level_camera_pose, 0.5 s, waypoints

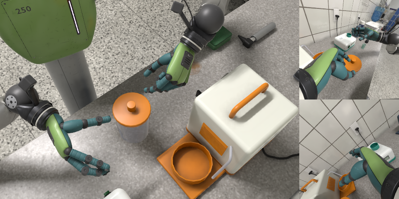R -97 613 240, 97 22 3, 4 -2 -100, 96, tips 15 -12 123, 21 106 124, 4 106 125, -13 107 122, -28 104 102. L 0 646 428, -74 67 -2, -2 0 100, 22, tips 15 -21 125, 16 -73 126, 6 -43 74, -10 -40 66, -22 -39 59. Camera 1764, 1 87 50, 100 -1 0
R476653310597522503504498400096t500500500i500500500m500500500r500500500l500500500 L500661357426567498498500600022t500500500i500500500m500500500r500500500l500500500

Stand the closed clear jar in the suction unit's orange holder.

R478661325586540530533498406096 L512655373424565498498500600021
